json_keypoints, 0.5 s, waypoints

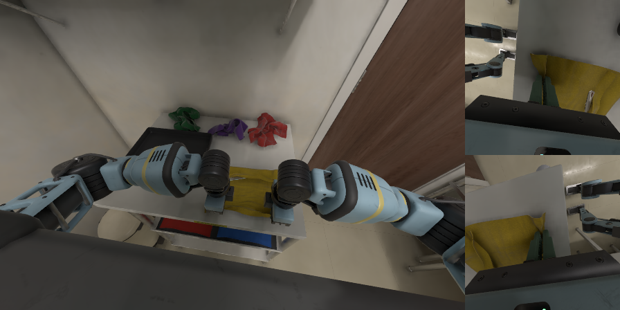R 371 -95 13, -1 0 -100, -100 1 1, 4. L 376 83 13, 0 0 -100, 100 -1 0, 5. Base. Head 8 50. Camera 176 11 518, 64 9 -76, 15 -99 0
{"right": {"points": [372.2, -95.5, 133.1, 383.6, -95.3, 13.1, 359.3, -95.0, 13.2]}, "left": {"points": [376.4, 82.4, 133.1, 388.6, 82.8, 13.1, 364.0, 82.9, 13.2]}, "base": [0.0, 0.0, 0.000], "head": [0.146, 0.867]}

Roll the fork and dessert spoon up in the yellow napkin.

{"right": {"points": [374.9, -95.3, 130.2, 384.7, -95.8, 10.2, 364.7, -95.6, 10.2]}, "left": {"points": [378.5, 83.2, 131.2, 389.2, 83.7, 11.3, 369.2, 83.8, 11.1]}, "base": [0.1, 0.6, -0.001]}
